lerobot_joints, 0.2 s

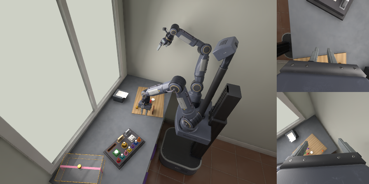R joints 2 6 22 62 -41 95 34, 463 -322 512, 41 -23 -88, -49 -87 0, 105. L joints -30 35 -25 104 -21 50 112, 452 184 111, 1 17 -98, 100 -2 0, 29. Torso joints 500. Base. Camera 211 963 1169, 26 -67 -70, -93 -36 0
{"right_j1.pos": 2.3, "right_j2.pos": 6.0, "right_j3.pos": 22.4, "right_j4.pos": 62.1, "right_j5.pos": -41.2, "right_j6.pos": 94.5, "right_j7.pos": 34.4, "right_grip.pos": 95, "left_j1.pos": -30.4, "left_j2.pos": 35.2, "left_j3.pos": -25.1, "left_j4.pos": 104.0, "left_j5.pos": -20.6, "left_j6.pos": 49.8, "left_j7.pos": 112.2, "left_grip.pos": 27, "t1.pos": 500.1, "forward.pos": 0.0, "left.pos": 0.0, "turn_left.pos": 0.0}

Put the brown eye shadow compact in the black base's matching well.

{"right_j1.pos": 2.4, "right_j2.pos": 6.0, "right_j3.pos": 22.3, "right_j4.pos": 62.1, "right_j5.pos": -41.2, "right_j6.pos": 94.5, "right_j7.pos": 34.3, "right_grip.pos": 95, "left_j1.pos": -37.5, "left_j2.pos": 37.0, "left_j3.pos": -25.0, "left_j4.pos": 105.5, "left_j5.pos": -18.2, "left_j6.pos": 50.6, "left_j7.pos": 122.0, "left_grip.pos": 27, "t1.pos": 500.1, "forward.pos": 0.0, "left.pos": -0.1, "turn_left.pos": 0.0}
